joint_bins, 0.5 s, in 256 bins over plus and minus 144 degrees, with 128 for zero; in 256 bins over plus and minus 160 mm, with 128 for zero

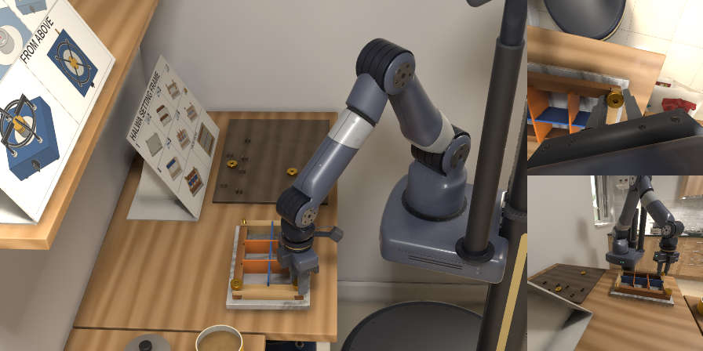R joints -59 40 89 0 51 -164, 297 387 914, 0 0 -100, -68 73 -1, 30. Torso joints 521. Base. Camera -83 1519 2138, 29 -74 -61, -94 -34 -4

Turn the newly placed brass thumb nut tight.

128 128 128 129 128 143 0 128 128 128 128
